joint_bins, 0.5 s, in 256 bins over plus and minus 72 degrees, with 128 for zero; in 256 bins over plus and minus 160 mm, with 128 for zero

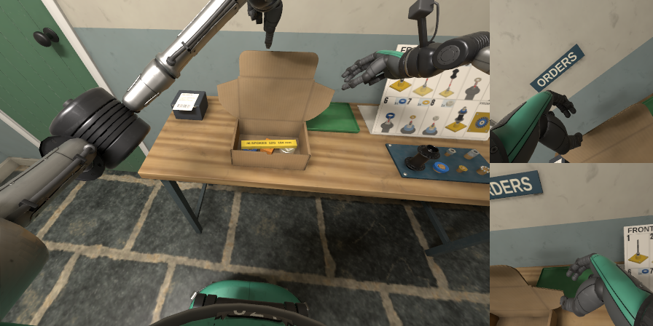R joints 99 62 -93 87 88 -34 59, 663 -243 238, 21 64 -74, 95 -30 1, 38, tips 15 20 125, 24 73 125, 7 73 126, -10 41 66, -21 39 60. L joints 81 8 -50 79 16 -81 46, 680 -11 343, 40 -2 -91, -91 2 -40, 38, tips 15 -20 124, 23 -73 125, 6 -73 125, -10 -40 66, -21 -39 60. Torso joints 243. Base. Head 5 45. Camera 134 7 508, 61 6 -79, 8 -100 -1

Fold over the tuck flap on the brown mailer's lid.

129 128 128 129 128 127 128 102 128 128 128 128 128 128 128 128 128 128 128 128 128 128 128 123 133 124 137 125 129 134 70 128 123 128 128 133 128 127 134 128 128 128 128 128 128 128 127 128 128 128 128 128
